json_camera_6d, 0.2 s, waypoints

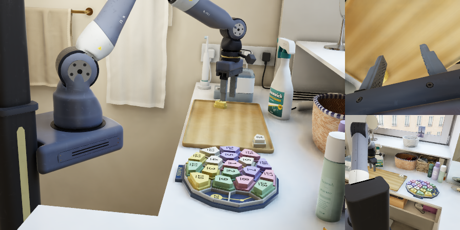R 188 -66 1395, -3 96 29, -54 23 -81, 60. Base. Camera 414, 4 -96 -29
{"arm": {"position": [0.188, -0.066, 1.395], "rotation": [0.843, 0.180, -0.507, -0.537, 0.227, -0.812], "gripper": 0.060}, "base": [0.000, 0.000, 0.000]}

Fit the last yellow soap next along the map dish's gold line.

{"arm": {"position": [0.188, -0.077, 1.445], "rotation": [0.859, 0.174, -0.481, -0.511, 0.232, -0.828], "gripper": 0.060}, "base": [0.000, 0.000, 0.000]}
